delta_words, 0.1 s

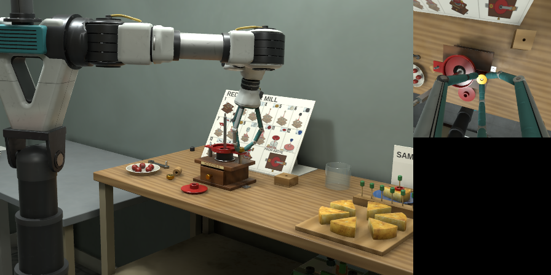R 118 431 1818, -11 99 11, 46 15 -88, 21, tips 0 -17 199, 14 8 198, -16 8 199. Base. Camera 566, 0 21 98, 100 -1 0

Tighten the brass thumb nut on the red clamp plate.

R up 1 near 1 tipaway 0 close 15t500502500i497499500m502498499 B500500500
